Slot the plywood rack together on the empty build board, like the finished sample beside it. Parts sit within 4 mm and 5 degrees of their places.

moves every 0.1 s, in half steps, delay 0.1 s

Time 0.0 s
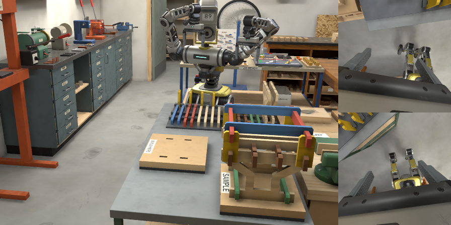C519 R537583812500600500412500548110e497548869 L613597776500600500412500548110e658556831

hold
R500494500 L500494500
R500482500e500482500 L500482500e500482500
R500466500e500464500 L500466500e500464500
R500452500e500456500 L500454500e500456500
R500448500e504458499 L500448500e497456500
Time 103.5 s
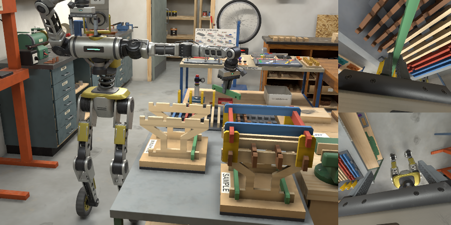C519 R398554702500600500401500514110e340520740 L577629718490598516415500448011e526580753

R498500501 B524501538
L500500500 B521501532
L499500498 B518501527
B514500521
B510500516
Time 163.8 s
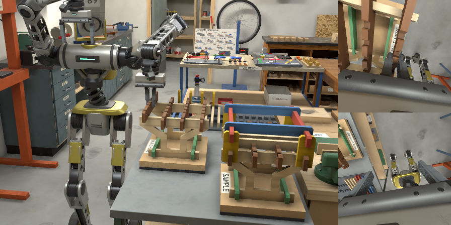C519 R405554632500600500401500511110e347521668 L482612597500600500401500514012e507538662

L503514500
L503512500
L500510500
L497508500
L498510501
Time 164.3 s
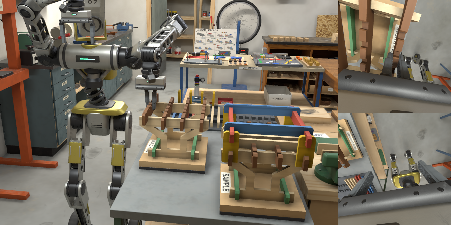C519 R405554632500600500401500511110e347521668 L482614597500600500401501514012e507539662

L501512502501500502500
L503514500
L500514500
L500514500
L501512502
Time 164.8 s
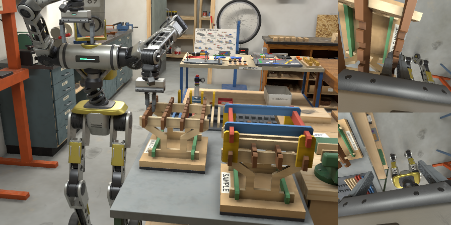C519 R405554632500600500401500511110e347521668 L482617597500600500401500514012e507540661

hold
hold
L500500500
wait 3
L500500500500500500513
hold
hold
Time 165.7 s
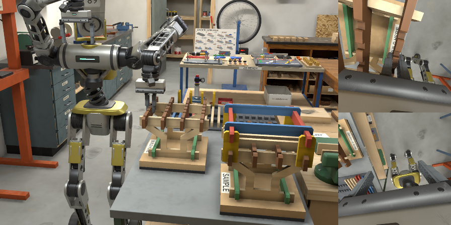C519 R405554632500600500401500511110e347521668 L482617597500600500401500514025e507540661

hold
L500498500
L500480500
L501458502
L500446503
L498448501
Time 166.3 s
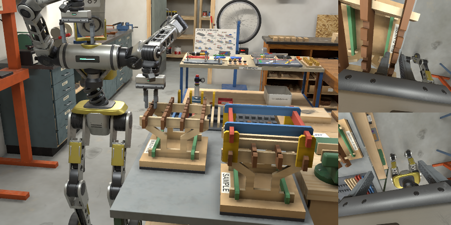C519 R405554632500600500401500511110e347521668 L482611597500600500401500514025e507539662

L500466500
hold
hold
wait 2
L500500500
R500492500e500492500 L500492500e496490498
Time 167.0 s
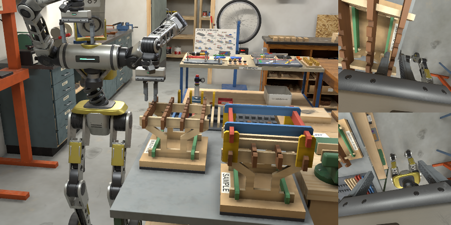C519 R405554632500600500401500511110e347521668 L482605597500600500401500514025e507537664

R500476500e500476500 L500476500e496474498
R500462500e500462500 L500462500e499462498
R500458500e500458500 L500460500e500458497
R500466500e499462498 L500466500e500464497
R500482500e499478498 L500480500e500478497
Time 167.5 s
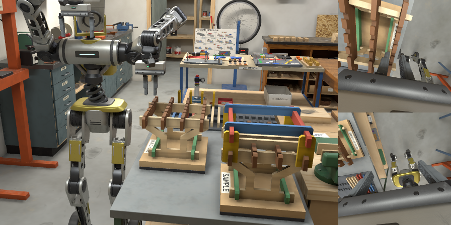C519 R405546632500600500401500511110e347512668 L482597597500600500401500514025e506528664

hold
hold
hold
hold
B501500500
B507500501
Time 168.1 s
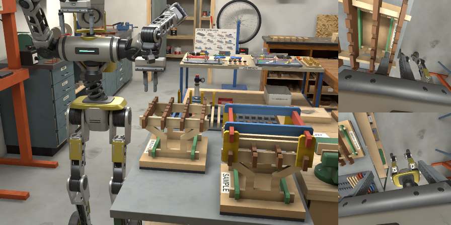C519 R405545632500600500401500511110e347511668 L482596597500600500401500514025e506527664

B517500502
B529500504
B540500506
B549500507
R500500497 B555501508
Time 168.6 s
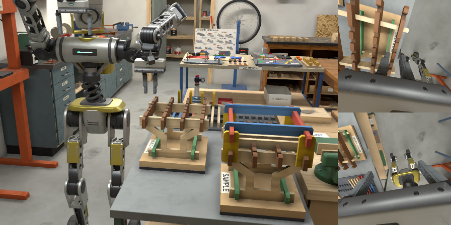C519 R405544618500600500400500510110e346511650 L482595584500600500401500513025e505527648

B561501509
L502502499 B564501509
B565500509
B564500509
B561500509
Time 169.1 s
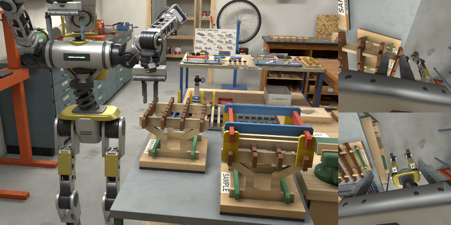C519 R405545587500600500400500507110e345511621 L483596556500600500400500510025e505527624

B555501508
B548501507
B539500505
B529500504
B518500503
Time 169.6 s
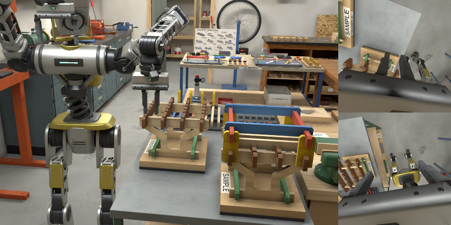C519 R406545558500600500400500504110e345511590 L485596529500600500400500507025e505527598

hold
L501498504500500500500 B501500505
B499500515
B500500526
B500500536
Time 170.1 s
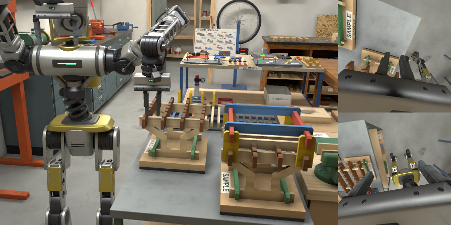C519 R408544555500600500400500502110e346511585 L487595528500600500400500504025e505527596

R503500500 L503500500 B501500545
B501500554
L501500502 B500500561
B500500568
R501500502 B500500573
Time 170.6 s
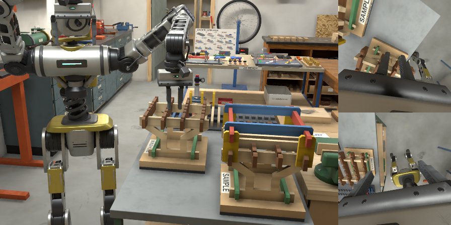C519 R426545558500600500402500481110e361511574 L509596548500600500401500484025e513527622

L501500502 B500500576
B500500578
B500500579
B500500578
B500500575
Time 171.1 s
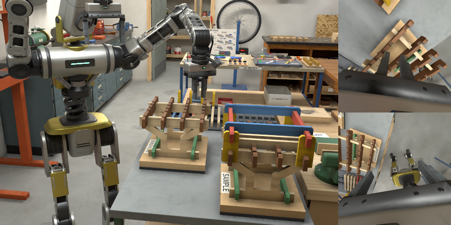C519 R448545570500600500412500453110e382511566 L531596585500600500410500455025e513527657

B500500571
B500500567
B500500560
L499500498 B500500553
B500500544
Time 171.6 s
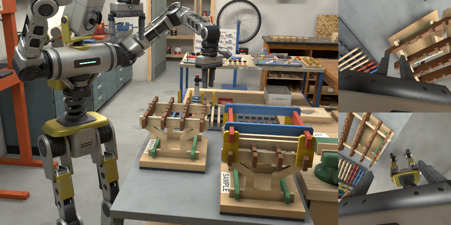C519 R464545585500600500426500432110e400511564 L541596620500600500425500434025e505527684

R499500498 B500500534
B500500524
L500500497 B500500514
R500500497
L500500497
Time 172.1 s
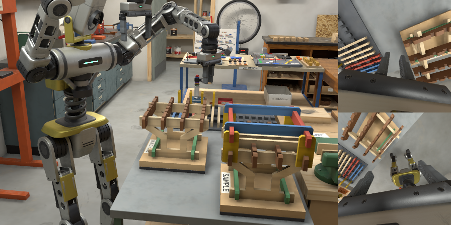C519 R469545591500600500434500425110e406511564 L542596634500600500431500427025e502527692

R499500498
hold
hold
hold
hold
R479500481 L499516527500508500508
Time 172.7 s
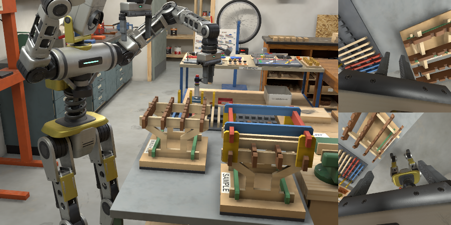C519 R469544591500600500433500425110e406511564 L542596633500600500431500427025e502527692

R455500463 L502534557500518500500
R440498452 L500546579500526500500
R436500447e434498451 L501552589500528500500
R435500443e431502454 L499556594500530500500
R433500444e432508455 L499556594500530500500
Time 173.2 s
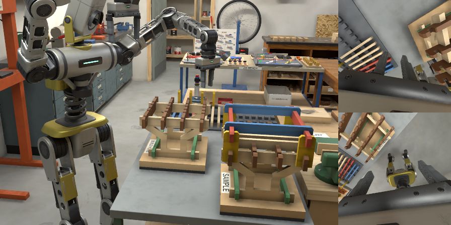C519 R457545581500600500434500425110e394510553 L542605649500600500420500440033e501535706

R436500447e438512459 L501554589502528499500e478568572
R441500450e443514465 L501552584502528499500e474556559
R444500451e444516469 L500550582501528502500e467522542
R441500450 L499550585501526502500e465488527
R439498447 L501550589502526499500
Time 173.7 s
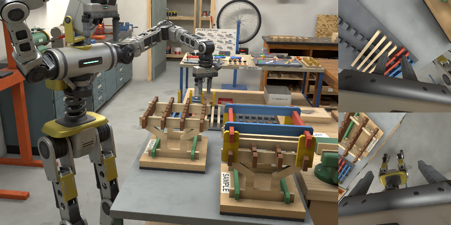C519 R439545566500600500433500425110e373515541 L542621675499600499406499467033e492549726

R434498446 L500554592502530499500
R440500449 L500556595503530500500
R449500457 L499556596503530500500
R464500470 L500556595500530500500
R484500487 L500556595500530500500
